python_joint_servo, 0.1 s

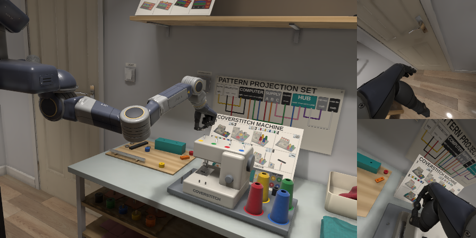R joints 86 87 -67 66 79 -73 -2, 459 -633 237, 0 0 -100, 93 -37 0, 10, tips 18 28 107, 18 63 109, 7 44 63, -10 42 56, -22 41 51. L joints 57 95 -72 109 -117 99 -104, 489 270 252, 0 0 -100, -86 -50 0, 96, tips 15 12 123, 21 -106 124, 4 -106 125, -13 -107 122, -28 -104 102. Torso joints 543. Base. Camera -645 -904 579, 91 32 -25, 34 -94 6
right.servo_j([1.509, 1.520, -1.168, 1.144, 1.374, -1.269, -0.035])
right.gripper.move(0.010)
right.move_thumb(0.018, 0.028, 0.107)
right.move_index(0.018, 0.063, 0.109)
right.move_middle(0.007, 0.044, 0.063)
right.move_ring(-0.010, 0.042, 0.056)
right.move_little(-0.022, 0.041, 0.051)
left.servo_j([1.003, 1.652, -1.251, 1.905, -2.036, 1.725, -1.817])
left.gripper.move(0.096)
left.move_thumb(0.015, 0.012, 0.123)
left.move_index(0.021, -0.106, 0.124)
left.move_middle(0.004, -0.106, 0.125)
left.move_ring(-0.013, -0.107, 0.122)
left.move_little(-0.028, -0.104, 0.102)
torso.move(0.543)
base.move(0.000, 0.000, 0.000)

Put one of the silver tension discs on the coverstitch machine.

right.servo_j([1.533, 1.564, -1.154, 1.035, 1.390, -1.281, -0.066])
right.gripper.move(0.000)
right.move_thumb(0.017, 0.032, 0.105)
right.move_index(0.018, 0.057, 0.106)
right.move_middle(0.007, 0.045, 0.063)
right.move_little(-0.021, 0.041, 0.051)
left.servo_j([1.003, 1.653, -1.250, 1.904, -2.035, 1.725, -1.818])
